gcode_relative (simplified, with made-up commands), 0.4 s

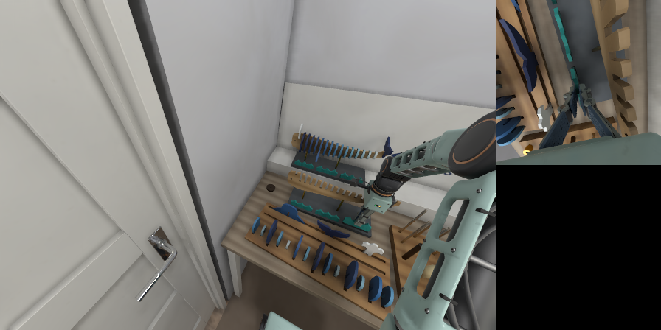R 554 -61 68, -1 0 -100, 100 -1 -1, 7. Base. Camera -4 173 699, 69 34 -64, 44 -90 0

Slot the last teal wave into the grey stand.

G91 G1 X0.2 Y0.0 Z-9.5 A0.2 B-0.4 C0.0 S0.0
